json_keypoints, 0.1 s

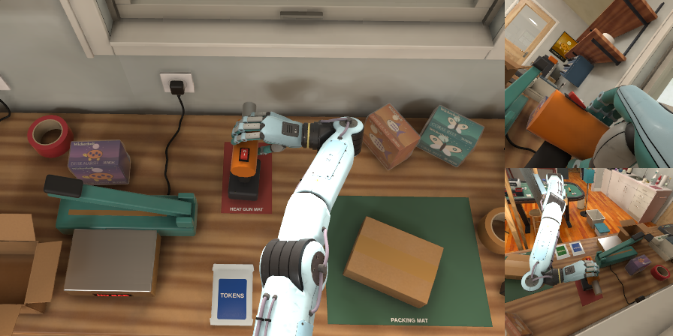R 160 -819 191, 74 -13 -66, 65 -9 75, 59, tips 14 8 124, 21 82 125, 4 83 126, -13 83 122, -28 79 109. Camera 179 -262 1230, -2 -43 -90, -100 6 0
{"arm": {"points": [71.4, -803.9, 270.5, 134.2, -815.7, 161.4, 186.1, -823.0, 221.0], "thumb": [14.4, 8.2, 124.5], "index": [21.1, 82.5, 125.3], "middle": [4.0, 82.6, 125.7], "ring": [-12.5, 82.6, 121.7], "little": [-27.7, 78.9, 108.8]}}

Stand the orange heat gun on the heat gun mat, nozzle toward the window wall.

{"arm": {"points": [70.7, -803.9, 269.5, 129.9, -815.1, 156.3, 189.0, -823.7, 224.2], "thumb": [15.2, 3.2, 124.5], "index": [21.1, 89.5, 125.3], "middle": [4.0, 90.6, 125.7], "ring": [-12.5, 90.6, 121.7], "little": [-27.7, 89.9, 108.8]}}
